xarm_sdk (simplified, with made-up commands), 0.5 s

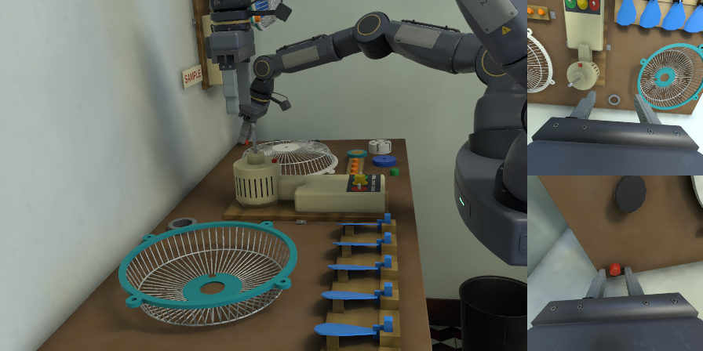R 722 -473 22, 40 -6 -92, 16 99 0, 34. L 561 128 242, 0 0 -100, 0 100 0, 70. Base. Camera 311 1009 407, 23 -92 -31, -97 -21 -8
right.set_servo_cartesian([722.0, -473.1, 22.5, 179.7, 23.7, 170.8])
right.set_gripper_position(263)
left.set_servo_cartesian([561.0, 127.8, 241.8, -179.9, 0.1, 179.9])
left.set_gripper_position(541)
base.move(0.0, 0.0, 0.0)

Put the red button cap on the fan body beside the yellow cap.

right.set_servo_cartesian([722.5, -472.4, 20.0, 179.7, 23.7, 170.8])
right.set_gripper_position(108)
left.set_servo_cartesian([561.1, 127.8, 241.8, -179.9, 0.1, 179.9])
base.move(0.0, 0.2, 0.0)
